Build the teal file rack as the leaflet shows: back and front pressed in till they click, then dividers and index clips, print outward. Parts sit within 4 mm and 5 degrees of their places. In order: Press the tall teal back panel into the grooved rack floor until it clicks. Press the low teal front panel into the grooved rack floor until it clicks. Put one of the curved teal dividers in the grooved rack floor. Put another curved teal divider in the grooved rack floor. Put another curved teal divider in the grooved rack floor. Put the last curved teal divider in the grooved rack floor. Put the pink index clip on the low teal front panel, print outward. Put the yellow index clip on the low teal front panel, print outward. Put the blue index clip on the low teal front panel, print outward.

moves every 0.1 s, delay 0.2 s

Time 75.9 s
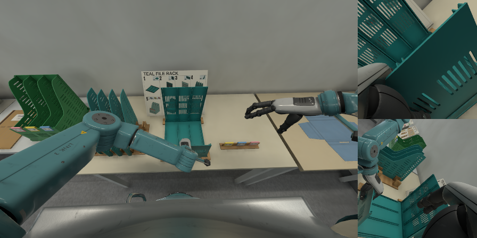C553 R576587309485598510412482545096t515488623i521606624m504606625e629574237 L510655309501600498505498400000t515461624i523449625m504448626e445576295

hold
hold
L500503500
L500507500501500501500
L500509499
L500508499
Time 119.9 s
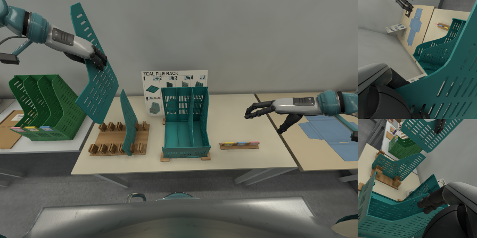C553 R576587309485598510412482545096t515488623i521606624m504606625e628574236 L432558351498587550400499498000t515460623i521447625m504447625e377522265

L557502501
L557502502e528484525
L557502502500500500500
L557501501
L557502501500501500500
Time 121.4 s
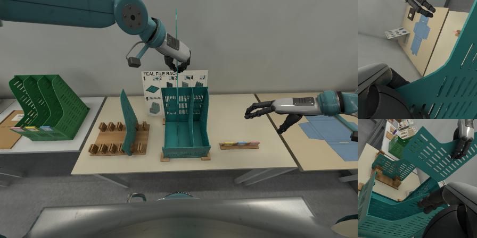C553 R576587309485598510412482545096t515488623i521606624m504606625e629574236 L500562353498587550400498499000t515460623i521447625m504447625e418506293

L500509498500500501500
L500511498
L501510499
L500509499500499500500
L500509500t500486495i500508497
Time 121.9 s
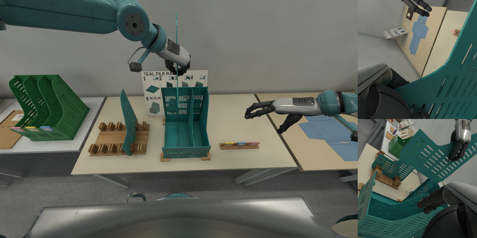C553 R576587309485598510412482545096t515488623i521606624m504606625e628574236 L500565352497587550400497499000t515460623i521447625m504447625e418506293

L500510500
L500513500e503502502
L500520500e504502502
L500528500e504506504
L500539500e507511507
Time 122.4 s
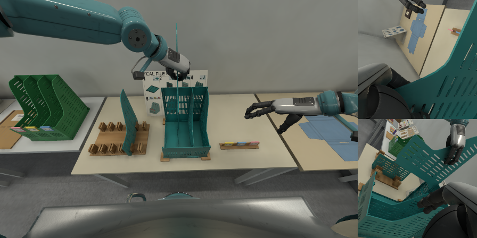C553 R576587309485598510412482545096t515488623i521606624m504606625e629574236 L500571352497586550400497498000t515460624i521447625m504447625e419507294

L500547500e508518510
L500551499e503532513
L500550499e497540512
L499543500e498534509
L499533500
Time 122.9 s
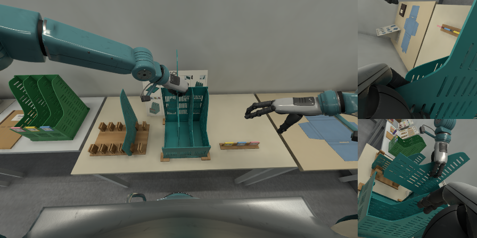C553 R576587309485598510412482545096t515488623i521606624m504606625e628574237 L500594352497587550400497499000t515460624i521447625m504447625e422515298

L500517500
hold
hold
hold
L501501500
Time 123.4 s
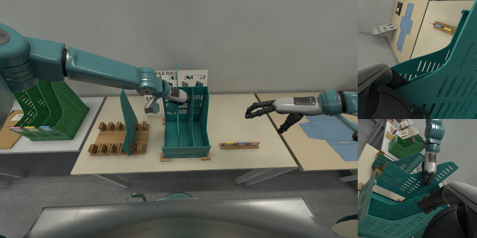C553 R576586309485598510412482545096t515488623i521606624m504606625e629574237 L500605352497586550400497498000t515460624i521447625m504447625e422526301

L501503501
L500506500
L500508500
L500510500
L500511500
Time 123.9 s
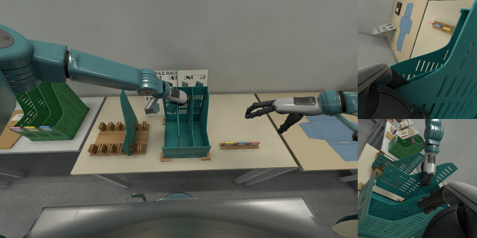C553 R576586309485598510412482545096t515488623i521606624m504606625e629574237 L500607352497587550400497498000t515460624i521447625m504447625e422527301

L500508500
hold
hold
hold
L500511499
L500524499500501500500
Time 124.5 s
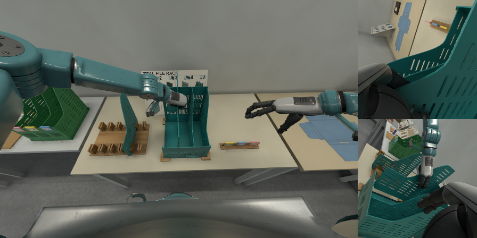C553 R576586309485598510412482545096t515488623i521606624m504606625e629574237 L500610353497586550400497498000t515460624i521447625m504447625e422531302

L500537499
L500542500
L500542500
L500536500
L500526499
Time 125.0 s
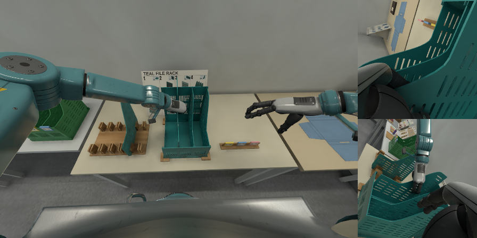C553 R576586309485598510412482545096t515488623i521606624m504606625e629574236 L500621352497587550400497499000t515460624i521447625m504447625e423542302

L500516499
L500509500
L500505500
L500502500
hold
